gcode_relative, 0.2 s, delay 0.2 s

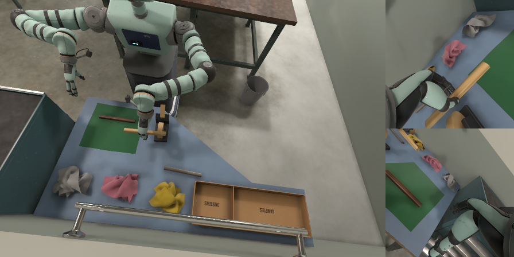R 471 -235 147, 0 0 -100, 100 0 0, 81, tips 13 -10 103, 18 89 104, 3 90 105. L 645 125 132, -22 0 -98, -98 -4 22, 12, tips 14 -29 104, 17 -54 105, 3 -54 105. Base. Camera 961 297 875, -44 5 -90, -12 99 11

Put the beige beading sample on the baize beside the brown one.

T1 G91 G1 X0.0 Y-0.4 Z-0.1
T2 G91 G1 X-8.1 Y-38.1 Z-4.4 A-0.2 B2.7 C0.0 S0.0
